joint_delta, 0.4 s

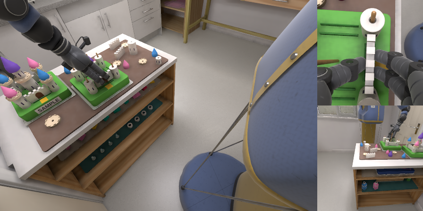R joints 109 0 -133 93 -69 24 11, 720 -24 901, -13 -36 -92, -96 29 2, 8, tips 0 -16 176, 15 14 178, -15 14 178. Torso joints 738. Camera 250 279 1305, 32 -52 -79, -89 -45 -6

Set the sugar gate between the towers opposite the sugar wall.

R495498495498507494503492t500509496i500492497m500492497
